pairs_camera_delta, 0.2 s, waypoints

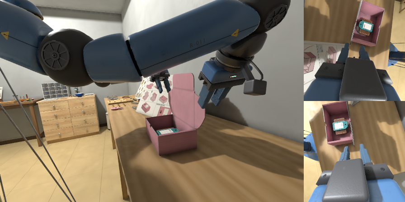R 164 0 387, -4 67 74, 96 -18 21, 34. L 68 -59 716, 24 87 -43, -94 10 -32, 35. Base. Camera 264, -7 -98 -18

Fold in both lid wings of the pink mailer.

R: position x=+0 y=-1 z=+0 rotation rx=-0.2 ry=+0.6 rz=-0.4 | L: position x=+13 y=+3 z=+8 rotation rx=-0.7 ry=+5.9 rz=-1.4 | base forward=+0 left=+0 turn_left=+0.0
